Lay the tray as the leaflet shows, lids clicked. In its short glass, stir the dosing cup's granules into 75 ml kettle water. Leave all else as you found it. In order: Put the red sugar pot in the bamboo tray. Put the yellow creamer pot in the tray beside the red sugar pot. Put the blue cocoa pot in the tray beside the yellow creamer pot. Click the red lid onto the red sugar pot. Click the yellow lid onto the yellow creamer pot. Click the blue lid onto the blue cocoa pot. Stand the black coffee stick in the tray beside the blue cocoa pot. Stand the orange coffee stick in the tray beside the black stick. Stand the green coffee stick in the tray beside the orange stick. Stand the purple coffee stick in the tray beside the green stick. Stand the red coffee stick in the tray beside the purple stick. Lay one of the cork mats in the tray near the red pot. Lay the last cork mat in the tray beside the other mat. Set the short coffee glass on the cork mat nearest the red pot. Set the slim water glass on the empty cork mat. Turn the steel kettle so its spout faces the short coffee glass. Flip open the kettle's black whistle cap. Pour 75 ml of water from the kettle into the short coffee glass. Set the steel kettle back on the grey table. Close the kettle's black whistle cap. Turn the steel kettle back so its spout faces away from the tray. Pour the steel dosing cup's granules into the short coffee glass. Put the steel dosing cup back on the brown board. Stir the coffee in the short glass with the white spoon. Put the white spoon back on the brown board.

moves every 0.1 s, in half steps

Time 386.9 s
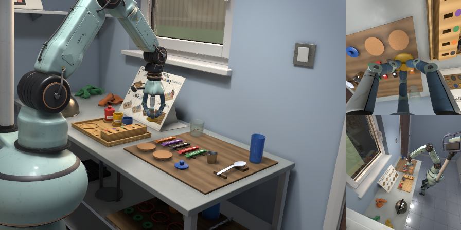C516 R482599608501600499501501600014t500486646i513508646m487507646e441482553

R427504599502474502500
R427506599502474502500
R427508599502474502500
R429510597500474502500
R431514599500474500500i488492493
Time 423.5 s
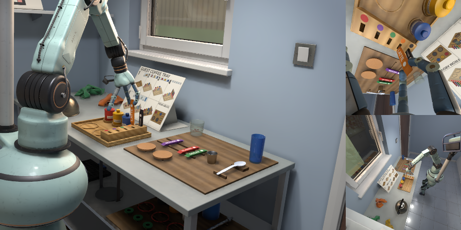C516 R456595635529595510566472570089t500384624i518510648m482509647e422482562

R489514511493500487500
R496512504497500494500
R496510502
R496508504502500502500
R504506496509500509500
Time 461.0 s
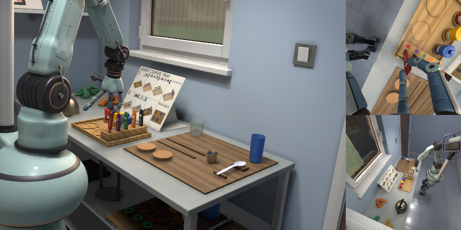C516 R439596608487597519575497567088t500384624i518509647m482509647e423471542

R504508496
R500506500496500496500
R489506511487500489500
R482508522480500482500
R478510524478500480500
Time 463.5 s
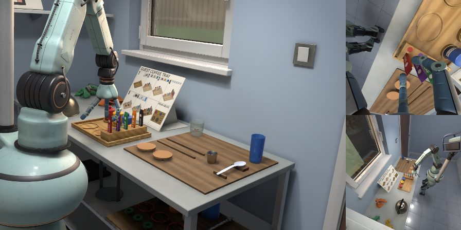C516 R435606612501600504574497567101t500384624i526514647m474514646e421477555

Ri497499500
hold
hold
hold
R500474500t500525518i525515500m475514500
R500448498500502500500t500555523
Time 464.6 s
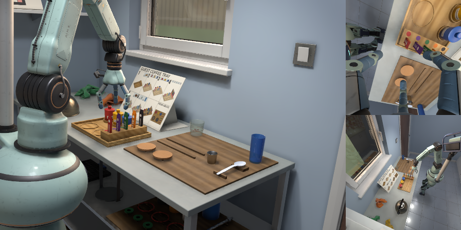C516 R446590605501600503584498554097t500443647i548528647m452528647e421471542

R599502446498526500500
R599506444498526500500
R599510444498528500500
R596522449498528500500
R594538451498528498500
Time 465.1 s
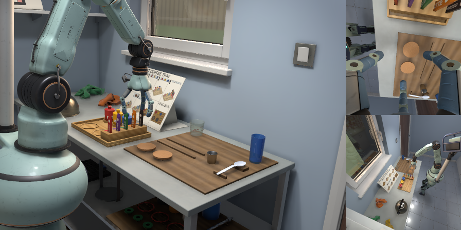C516 R473592590500600502595500530096t500444646i548528647m452528647e431473539

R590558451498528498500
R582570454498528498500
R576576458498528498500
R569574463498524500500
R544548476498514500500
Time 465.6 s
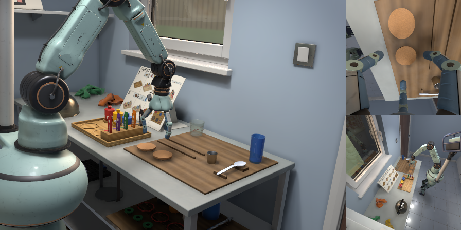C516 R493608579499600501600501507096t500444646i548528647m452528647e449482544

R515520491500506498500
hold
hold
R502536502
R504570500
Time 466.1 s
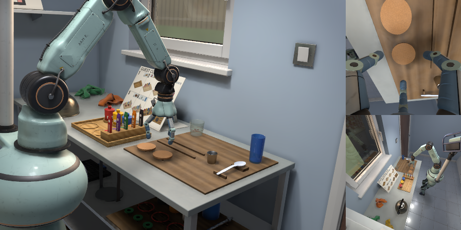C516 R497615577500600500600500502096t500444646i548528647m452528647e452485546

R502570500
R500550500
R498540500500500498500
R500536500
R500520500
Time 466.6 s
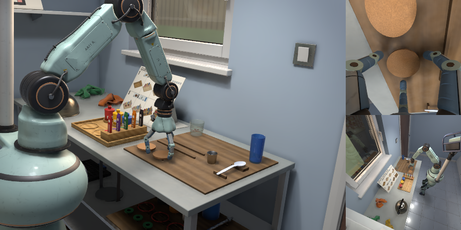C516 R497629577500600500600500502096t500444646i548528647m452528647e459493551

hold
R500500498
hold
R500500500
hold
Rt500503500i496497500m504498500
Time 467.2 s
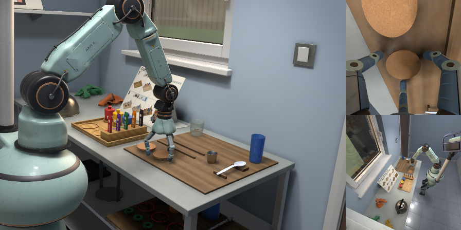C516 R497630577501600500600499502096t500444646i548528647m452528647e460493551

hold
Rt500503500i496497500m504498500
Rt500503500i496498500m504498500
Rt500503500i496498500m504498500
Rt500505500i496498500m504498500
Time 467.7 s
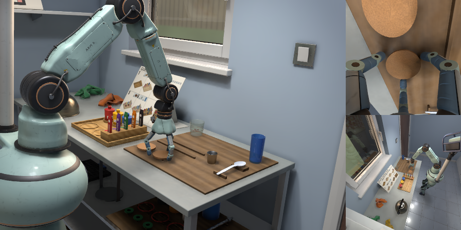C516 R497630577501600500600499503086t500448646i543525647m456525647e460493551

Rt500505500i496498500m504498500
Rt500505500i496498500m504498500
Rt500505500i496498500m504497500
Rt500501500i498499500m502499500
Rt500504500i494496499m506496499
Rt500508499i489494498m511494498
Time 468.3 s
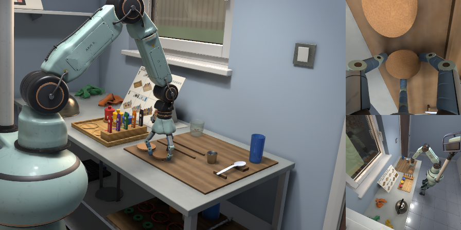C516 R497630577501600500600499503077t500453647i540523647m460523647e460493551

R500490500t500509499i488493498m512493498
R500472500
R500460500
R496458502
R481448516500494500500
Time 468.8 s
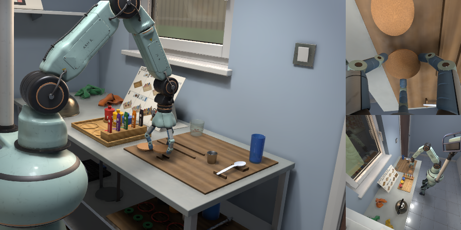C516 R497624577501600500600499502075t500454647i539522646m461522647e456489549

R457432538498484500500
R441420554498478500500
R432416563500476502500
R432420563500476502500
R432420565500476502500
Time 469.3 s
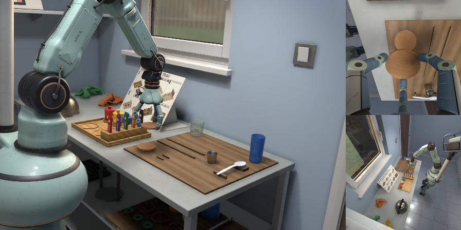C516 R481602591501600500598499522075t500454647i539522646m461522647e439478546

R428424565500474502500
R422432570500474500500
R417446576500474500500
R415462579500474502500
R413476581500474502500
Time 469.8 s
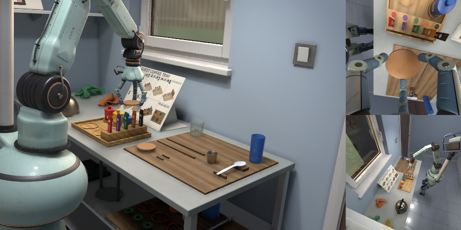C516 R462586609502600499591499543075t500454647i539522646m461522647e426474547

R412492583500476502500
R408506583500476502500
R408518583502474502500
R411532581502474502500
R415546577500474502500
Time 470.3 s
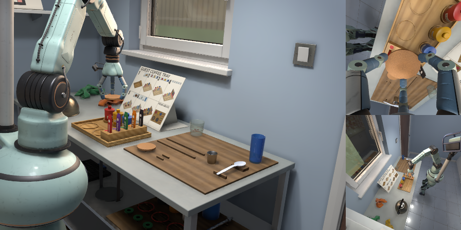C516 R435587633501600500576499565075t500454647i539522646m461522647e420480561

R423558572500476502500
R426570569502476502500
R428580567502474502500
R432582563502476500500
R432582563502476500500
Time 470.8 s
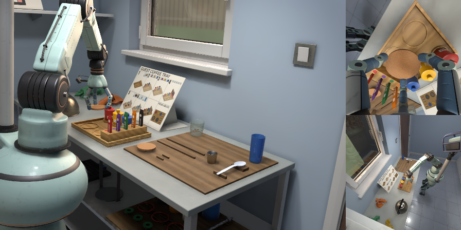C516 R416604651501600499561500580075t500454647i539522646m461522647e412496581

R432580563502476502500
R446564549502480502500
R476532522
hold
hold
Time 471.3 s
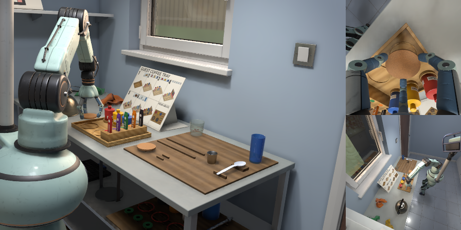C516 R403619662501600500548500588075t500454647i539522646m461522647e406508590

hold
hold
R502520502
R502538502
R502544502498500500500
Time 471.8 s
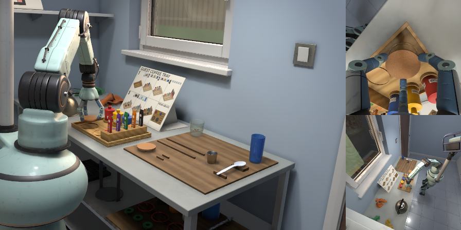C516 R403623662500600500548500588075t500454647i539522646m461522647e406510592

R502536502
R502528500
R502518500
R500510500
R500504500
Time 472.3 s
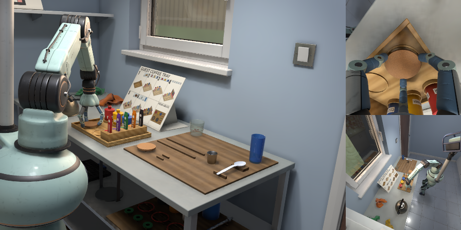C516 R404630662500600499548501588075t500454647i539522646m461522647e407515594

hold
hold
Rt500507499i492496499m509495499
Rt500502500i497499500m503498500
Rt500499500i501501500m499501500
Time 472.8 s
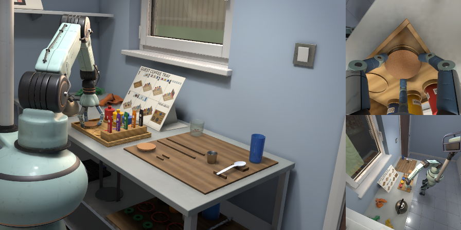C516 R404630662500600499548500588075t500454647i539522647m460523647e407515594

Rt500497500i503502500m497502500
Rt500495500i504502500m496502500
Rt500490500i510506500m491505500
Rt500493500m493504500
Ri510506500
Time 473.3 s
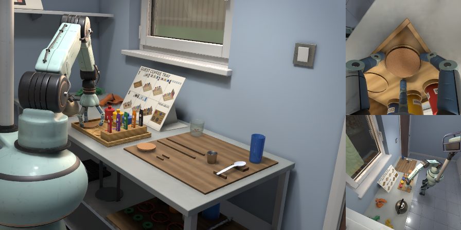C516 R404630662500600499548500588089t500446647i542524647m452527647e407515594

Ri510506500
Rt500497500i511506500
Rt500496500i512507499
Ri513508499
R496496502t500495500i514508499
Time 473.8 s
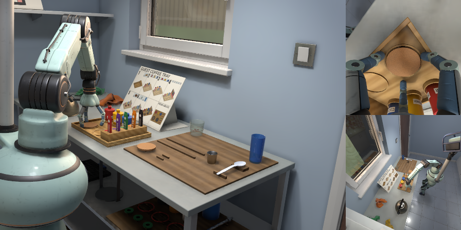C516 R404630662500600499548500588091t500446647i544525647m451528647e407514594

R496472502t500495499i515509498
R498446500i515508498
R507430491500504500500t500499500
R524422480500508500500t500502500i496498500
R547416461500516500500i492495501
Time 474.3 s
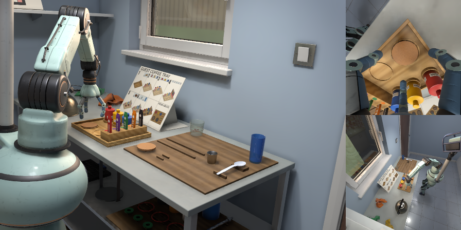C516 R406615660500600500550500586104t500442646i557533645m451528647e408505588

R563416446498522500500i492495501
R572416437498524500500i495497501
R574420435500524500500
R578430432500524500500
R583442428498526500500
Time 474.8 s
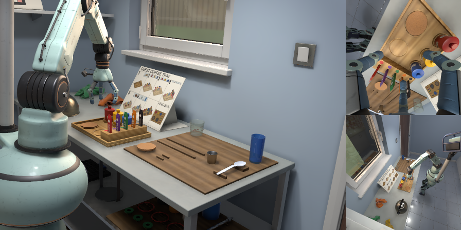C516 R426594643500600501568500574097t500444646i549528647m451528647e417486569

R591460423498526500500
R595480419498524498500
R596500416498524498500
R594516417498526500500
R593534421500526500500
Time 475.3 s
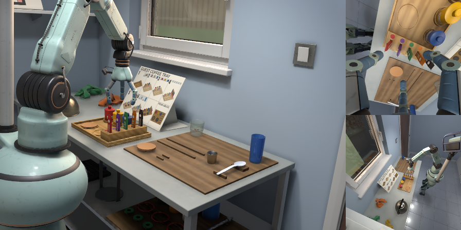C516 R451590621499600500583501555097t500444646i549528647m451528647e426478555

R589550425500526498500
R584564430500524498500
R580572432500524498500
R578576432498524498500
R570570439500522498500
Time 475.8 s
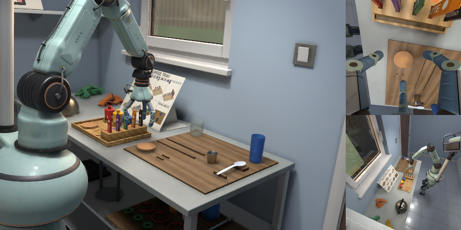C516 R472605603500600501593500536097t500444646i549528647m451528647e439482553

R543544462500514498500
R515516487
hold
hold
R498534502
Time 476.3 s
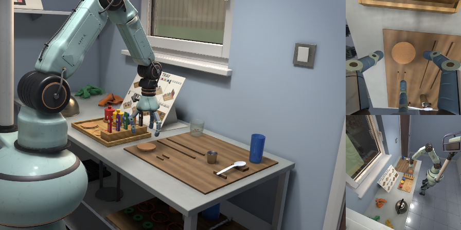C516 R480613597500600500596500528097t500444646i549528647m451528647e443484554

R498566504
R498568504
R500546502500500500500
R500536500
R500532500
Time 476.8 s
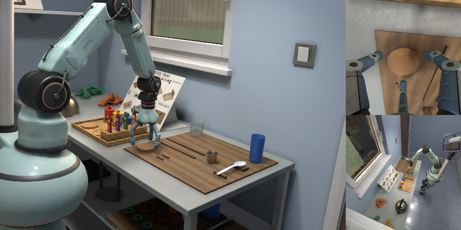C516 R479627597500600500596500528097t500444646i549528647m451528647e449492561

R500520500
hold
hold
Rt500503501i496498500m504498500
hold
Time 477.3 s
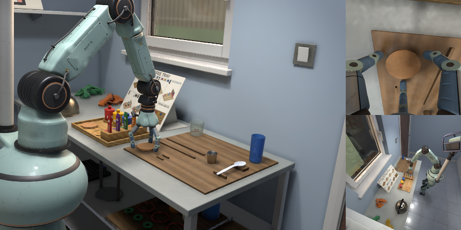C516 R479630597500600500596500528095t500444646i548528647m452528647e450494562

Rt500503500i496498500m504498500
Rt500502500i496498500m504498500
Rt500502500i496498500m504498500
Rt500503500i496497500m504498500
Rt500504500i496497500m504498500
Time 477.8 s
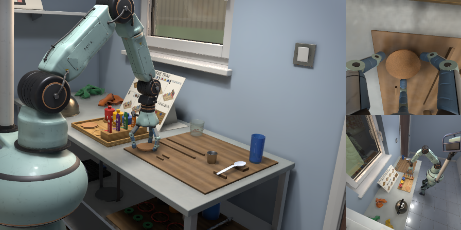C516 R479630597500600500596500528083t500448647i542524647m458524647e450494562

Rt500505500i496497500m504497500
Rt500505500i496498500m504497500
Rt500501500i495498500m501500500
Rt500503499i496498499m504498499
Rt500506499i492495498m509495498
R500498500t500510499i489493498m513493498
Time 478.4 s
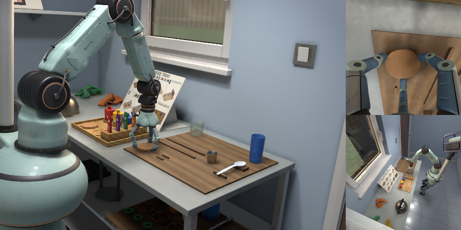C516 R479630597500600500596500528075t500452646i538522646m461522646e450494562

R500482500m512493498
R500464500i489494498
R500454500
R500450500500498500500
R500420500500494500500
